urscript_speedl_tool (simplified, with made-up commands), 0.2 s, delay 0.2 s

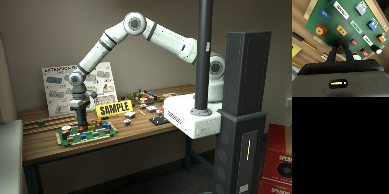R -331 489 1130, 1 100 1, -29 1 -96, 28. Base. Camera 544, -1 31 95, 100 2 0

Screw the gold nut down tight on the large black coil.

speedl(in_tool([0.000, 0.000, 0.004, -0.02, 0.00, 0.00]), a=5)
rq_move(255)
set_base([0.000, 0.000, 0.00])
